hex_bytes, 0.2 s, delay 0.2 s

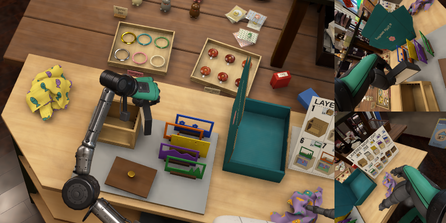R 575 1395 613, -39 65 65, 92 31 24, 96, tips 15 -12 123, 21 106 124, 4 106 125, -13 107 122, -28 104 102. L 59 1446 970, -2 97 25, -98 3 -19, 9, tips 15 -30 124, 16 -63 125, 6 -45 63, -10 -42 56, -22 -41 51. Base. Camera 1694, 7 84 54, 100 -9 0

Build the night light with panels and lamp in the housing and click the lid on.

80080080080080080000080080080080080080080080080080080080080080080078486482A78D80264AFFF800800800800800800800800800800800800800800800800800800
